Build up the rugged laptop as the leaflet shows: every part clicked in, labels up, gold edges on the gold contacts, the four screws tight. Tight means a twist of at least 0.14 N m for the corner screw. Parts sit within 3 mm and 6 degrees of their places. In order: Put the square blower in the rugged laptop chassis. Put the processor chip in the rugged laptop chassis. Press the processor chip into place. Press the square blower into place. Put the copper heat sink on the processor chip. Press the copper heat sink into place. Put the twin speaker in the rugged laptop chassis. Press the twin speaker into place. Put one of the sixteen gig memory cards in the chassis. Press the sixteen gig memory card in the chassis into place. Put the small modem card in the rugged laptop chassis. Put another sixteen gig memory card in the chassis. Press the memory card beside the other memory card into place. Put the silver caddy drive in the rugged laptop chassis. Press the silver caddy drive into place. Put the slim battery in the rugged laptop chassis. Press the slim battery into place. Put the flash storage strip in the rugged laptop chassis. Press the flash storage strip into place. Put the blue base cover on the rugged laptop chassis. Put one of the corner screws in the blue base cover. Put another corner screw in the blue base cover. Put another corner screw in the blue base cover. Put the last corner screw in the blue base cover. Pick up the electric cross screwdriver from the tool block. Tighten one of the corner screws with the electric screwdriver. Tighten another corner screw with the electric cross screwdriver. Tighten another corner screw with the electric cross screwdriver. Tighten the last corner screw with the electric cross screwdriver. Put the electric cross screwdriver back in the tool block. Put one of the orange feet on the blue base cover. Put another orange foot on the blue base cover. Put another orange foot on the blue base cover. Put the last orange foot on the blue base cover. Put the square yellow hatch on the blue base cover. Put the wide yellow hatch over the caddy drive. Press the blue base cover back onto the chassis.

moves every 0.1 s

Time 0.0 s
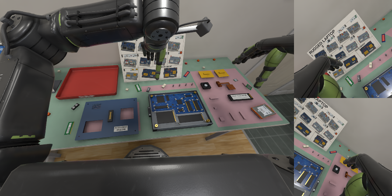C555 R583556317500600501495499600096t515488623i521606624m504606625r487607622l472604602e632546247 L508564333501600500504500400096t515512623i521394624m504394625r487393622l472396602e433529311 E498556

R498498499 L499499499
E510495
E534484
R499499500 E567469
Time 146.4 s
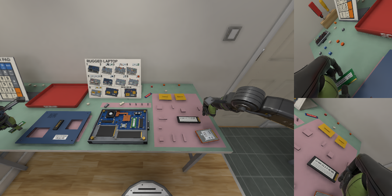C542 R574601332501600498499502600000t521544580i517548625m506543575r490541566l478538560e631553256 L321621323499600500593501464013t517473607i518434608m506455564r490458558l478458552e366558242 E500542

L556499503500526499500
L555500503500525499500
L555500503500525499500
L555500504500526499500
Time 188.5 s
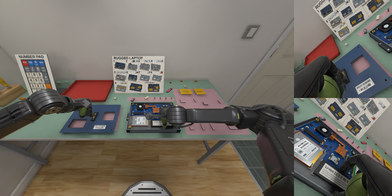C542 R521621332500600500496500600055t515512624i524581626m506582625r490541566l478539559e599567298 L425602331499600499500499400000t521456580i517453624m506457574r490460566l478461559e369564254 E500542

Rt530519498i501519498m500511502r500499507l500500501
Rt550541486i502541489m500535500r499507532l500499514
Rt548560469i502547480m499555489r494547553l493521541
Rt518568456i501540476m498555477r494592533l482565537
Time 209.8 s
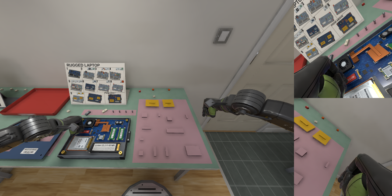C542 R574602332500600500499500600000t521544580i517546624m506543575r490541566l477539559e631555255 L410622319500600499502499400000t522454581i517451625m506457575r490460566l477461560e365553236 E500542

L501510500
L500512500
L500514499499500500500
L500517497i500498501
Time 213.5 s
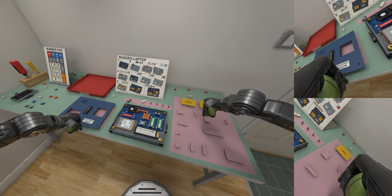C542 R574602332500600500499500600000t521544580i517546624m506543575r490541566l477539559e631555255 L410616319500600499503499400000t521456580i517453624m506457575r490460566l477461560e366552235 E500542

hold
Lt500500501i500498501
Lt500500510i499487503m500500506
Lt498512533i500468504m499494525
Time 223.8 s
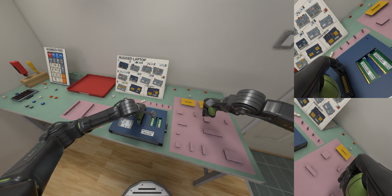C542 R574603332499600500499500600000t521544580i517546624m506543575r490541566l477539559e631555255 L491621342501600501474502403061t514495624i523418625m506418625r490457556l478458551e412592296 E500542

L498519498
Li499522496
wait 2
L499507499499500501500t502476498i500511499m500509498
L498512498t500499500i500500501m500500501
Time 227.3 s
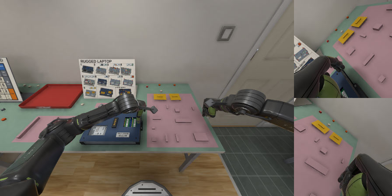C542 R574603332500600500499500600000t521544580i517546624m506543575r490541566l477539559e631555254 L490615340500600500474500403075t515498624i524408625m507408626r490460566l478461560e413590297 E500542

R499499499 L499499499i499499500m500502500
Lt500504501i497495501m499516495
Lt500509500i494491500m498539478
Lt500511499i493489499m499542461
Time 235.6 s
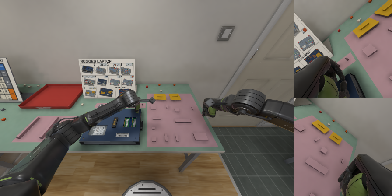C542 R573602332499600500499500600000t521544580i517546624m506543575r490541566l477539559e631555254 L484623358500600499500499400000t518465606i519446608m507457569r490459561l478460555e417591298 E500542

L499501499
L499501499
hold
L499500499
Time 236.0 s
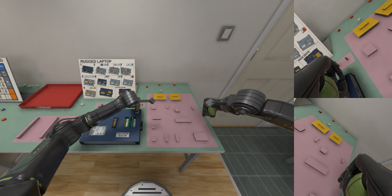C542 R573602332499600500499500600000t521544580i517546624m506543575r490541566l477539559e631555254 L484624358500600499500499400000t518465606i519446608m507457569r490459561l478460555e417592297 E500542

L500501499t500498499m500499499r500500499l501500499
hold
L499499499
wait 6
Lt500499500i500501500
Lt500501500i500499500
Lt500503500i500497500
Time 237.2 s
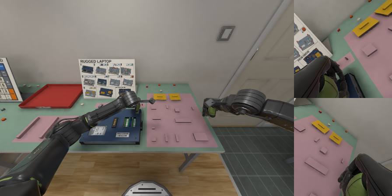C542 R573602332499600500499500600000t521544580i517546624m506543575r490541566l477539559e631555254 L483624358500600499500499400000t517465606i519446608m507456568r490459561l479460555e417592297 E500542

Lt500505501i499495500
Lt500505501i499492500m500500502r500500502l500500502
Lt500502500
Lm500500502r500500503
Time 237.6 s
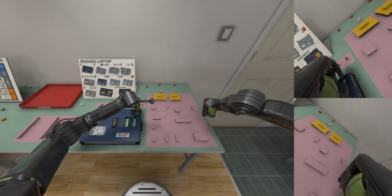C542 R573602332499600500499500600000t521544580i517546624m506543575r490541566l477539559e631555254 L483624358500600499500499400008t517470607i518438608m507456569r490459562l478460556e417592297 E500542

Lm500501504l500500502
Li500499500r500500502
L500498499m500500503r500500502l500500502
L500496499
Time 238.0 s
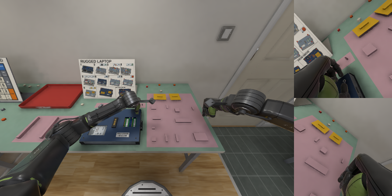C542 R573602332499600500499500600000t521544580i517546624m506543575r490541566l477539559e631555254 L484624358500600499500499400008t517469606i518436608m507457573r490459565l478460558e417592297 E500542

L499492499
L499485499r500500501l501501501
L499479499
L499482499
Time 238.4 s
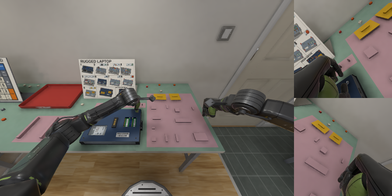C542 R573602332499600500499500600000t521544580i517546624m506543575r490541566l477539559e631555254 L484619358500600499500499400008t517469606i518436608m507456574r490459566l479461560e417590299 E500542

L499491499
hold
hold
L494499517
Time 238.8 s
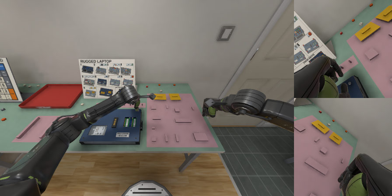C542 R573602332499600500499500600000t521544580i517546624m506543575r490541566l477539559e631555254 L484617358500600499500499400008t517469606i518436608m507456574r490459566l479461560e417589299 E500542

L490499534501500500500
L488499541
L489502539501500499500
L491511530
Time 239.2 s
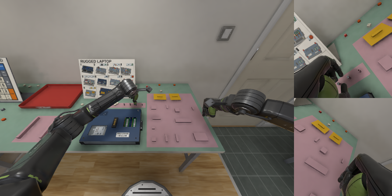C542 R573603332499600500499500600000t521544580i517546624m506543575r490541566l477539559e631555254 L479617374500600499500499400008t517469606i518436608m507456574r490459566l479461560e420586302 E500542

L493519520
L497515509
hold
L499499499
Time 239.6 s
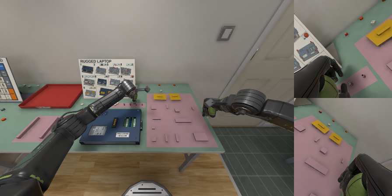C542 R573602332499600500499500600000t521544580i517546624m506543575r490541566l477539559e631554254 L478623379500600500500500400008t517469606i518436608m507456574r490459566l479461560e422587302 E500542

hold
L499500499
L499507500
L499513500e500502499
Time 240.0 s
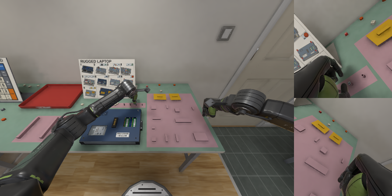C542 R573602332499600500499500600000t521544580i517546624m506543575r490541566l477539559e631555254 L478624379500600500500500400008t517469606i518436608m507456574r490459566l479461560e422588302 E500542

L499514500
L498510500
L499508499
L499506499
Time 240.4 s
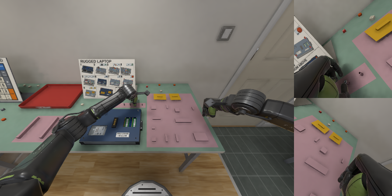C542 R573602332499600500499500600000t521544580i517546624m506543575r490541566l477539559e631555254 L478629380500600500501500400008t517469606i518436608m507456574r490459566l479461560e422589301 E500542

hold
hold
hold
Lt500495500i500505500
hold
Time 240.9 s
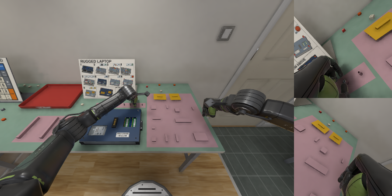C542 R573602332499600500499500600000t521544580i517546624m506543575r490541566l477539559e631555254 L478630380500600500500500400007t517468606i518437608m507456574r490459566l479461560e422589301 E500542

Li501505500
Li501505500
Li501505500
Lt500504500i500505500
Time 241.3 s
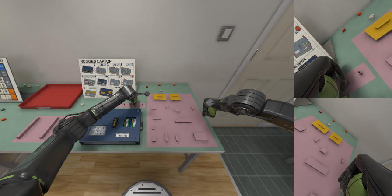C542 R573602332499600500499500600000t521544580i517546624m506543575r490541566l477539559e631555254 L478630380500600500500500400000t517464606i519444608m507456574r490459566l479461560e422589301 E500542

Lt500503500
Lt500499499i500502498m500500499r500500499l500500499
Lt500497499m500500497r500500497l500500498
Lt500497499l500500497
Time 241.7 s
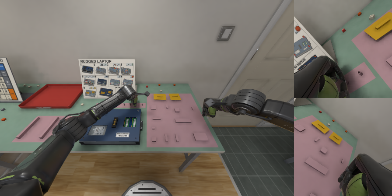C542 R573602332499600500499500600000t521544580i517546624m506543575r490541566l477539559e631555254 L478630380500600500500500400000t517466606i519446607m507456573r490460565l479461559e422589301 E500542

Lm500500497r500500497
Li500502500m500500497r500500497l500499498
Lr500499498
L499497499
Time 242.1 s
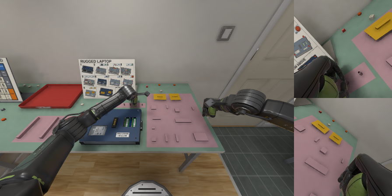C542 R573602332499600500499500600000t521544580i517546624m506543575r490541566l477539559e631555254 L478630380500600500500500400000t517465606i519446608m507456569r490459561l478460556e422589301 E500542

L499494499
L499491499
L499490499t501497499i501503498r500500499l501500499
L499487497
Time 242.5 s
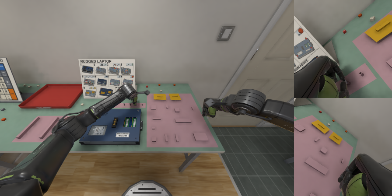C542 R573603332499600500499500600000t521544580i517546624m506543575r490541566l477539559e631555254 L478628379500600500500500400000t517465606i519446608m507456568r490459561l478460555e422588301 E500542

L500481492
L501481481
L502489467
L502496459
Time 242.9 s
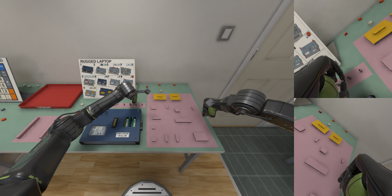C542 R573603332499600500499500600000t521544580i517546624m506543575r490541566l477539559e631554254 L478621372500600501500501400000t518465606i519446608m507456568r490459560l479460555e418588300 E500542

L502498456
L503499456e487507490
L503499456e489505491
L503499455e491507491
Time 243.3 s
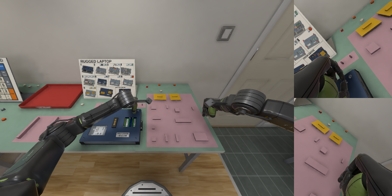C542 R573603332499600500499500600000t521544580i517546624m506543575r490541566l477539559e631555254 L480621353500600501500501400000t518465606i519446608m507456568r490459560l479460555e412592295 E500542

L503499455e493508492
L503500456e496508493
L503499456e498508493
L503499456e500508494
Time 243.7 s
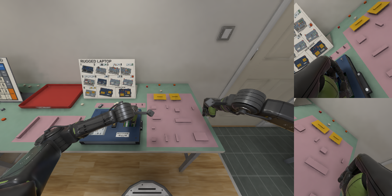C542 R573602332499600500499500600000t521544580i517546624m506543575r490541566l477539559e631554255 L481620334501600501501501400000t518465606i519446608m507456568r490459560l479460555e409595291 E500542

L503499456
L503499456
L503498455
L502499465
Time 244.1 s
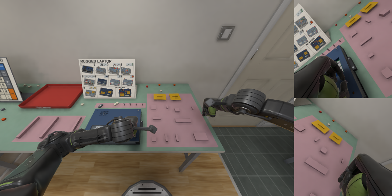C542 R574602332499600500499500600000t521544580i517546624m506543575r490541566l477539559e631555255 L483620316501600501500501400000t518465606i519446608m507456568r490459560l479460555e411600289 E500542

L501500483
hold
hold
L499499500
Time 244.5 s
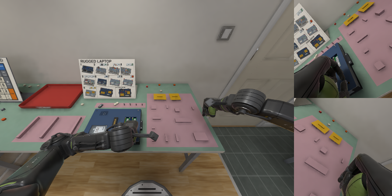C542 R573602332499600500499500600000t521544580i517546624m506543575r490541566l477539559e631555255 L483620311500600500501500400000t518465606i519446608m507456568r490459560l479460555e412601288 E500542

hold
hold
L499500499
hold
L500501499500500501500
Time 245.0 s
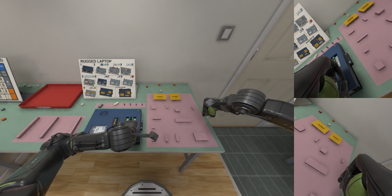C542 R573602332499600500499500600000t521544580i517546624m506543575r490541566l477539559e631555255 L483620311500600500500500400000t518465606i519446608m507456568r490459560l479460555e412601288 E500542

L500501499
L499501499
L498501499
L499501499
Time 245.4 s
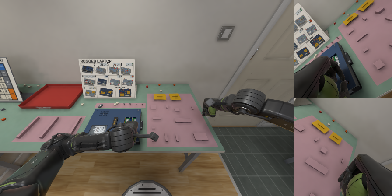C542 R573602332499600500499500600000t521544580i517546624m506543575r490541566l477539559e631555255 L483621311499600500500500400000t518465606i519446608m507456568r490459560l479460555e412601288 E500542

L499501499
L499501499
L499501499
L500501499
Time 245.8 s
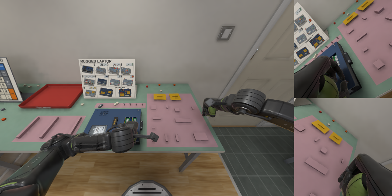C542 R573602332499600500499500600000t521544580i517546624m506543575r490541566l477539559e631555255 L483622311499600500500500400000t518465606i519446608m507456568r490459560l479460555e412601288 E500542

L500501499
L499501499
L499501500
L499501500
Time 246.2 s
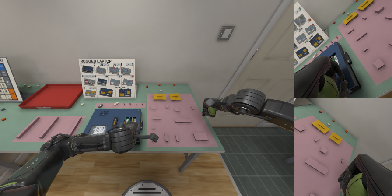C542 R573602332499600500499500600000t521544580i517546624m506543575r490541566l477539559e631555255 L483623311499600500500500400000t518465606i519446608m507456568r490459560l479460555e412602288 E500542

L499501499
L499501499
L499501499
L499501499
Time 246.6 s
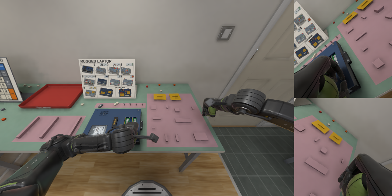C542 R573602332499600500499500600000t521544580i517546624m506543575r490541566l477539559e631555255 L483623311499600500500500400000t518465606i519446608m507456568r490459560l479460555e412602287 E500542

L499501499
hold
L499499499
hold
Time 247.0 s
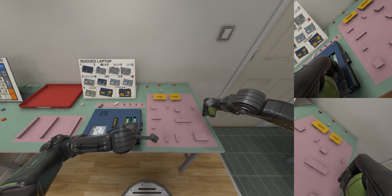C542 R573602332499600500499500600000t521544580i517546624m506543575r490541566l477539559e631555255 L483624311499600500500500400000t518465606i519446608m507456568r490459560l479460555e412602287 E500542

hold
hold
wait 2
Lt500498499i500502499
Lt500499500i500501500
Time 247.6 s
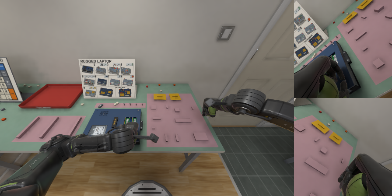C542 R573602332499600500499500600000t521544580i517546624m506543575r490541566l477539559e631555255 L483624311499600500500500400000t518465606i519446608m507456568r490459560l479460555e411602287 E500542

Lt500501500i500499500
Lt500504501i500496500
Lt500506501i499493500
Lt500504500i499492500m500500503r500500502l500500502
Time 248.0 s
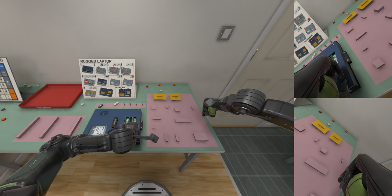C542 R573602332499600500499500600000t521544580i517546624m506543575r490541566l477539559e631555255 L483624311499600500500500400005t518469607i519441608m507456568r490459560l479460555e411602287 E500542

Lm500500504r500500503l500501503
Lm499500504
Lm499500503r500500502l500501502
Lr500500502l500500502
L499498499m500500501
